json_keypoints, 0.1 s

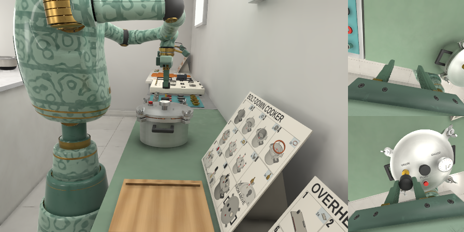R 385 67 239, 1 -1 -100, -20 -98 1, 32. L 411 330 254, 0 0 -100, -13 -99 0, 60. Base. Camera 242 -1114 422, 15 95 -27, 99 -14 4
{"right": {"points": [384.4, 68.1, 359.2, 390.3, 92.9, 239.1, 380.0, 41.5, 239.4]}, "left": {"points": [411.8, 329.4, 374.0, 406.3, 289.8, 253.9, 416.6, 369.4, 254.0]}, "base": [0.0, 0.0, 0.000]}

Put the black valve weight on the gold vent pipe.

{"right": {"points": [385.9, 69.1, 341.3, 388.5, 77.9, 221.3, 384.6, 58.2, 221.4]}, "left": {"points": [411.9, 329.2, 374.0, 406.4, 289.6, 253.9, 416.6, 369.2, 254.0]}, "base": [-0.1, 0.0, 0.000]}
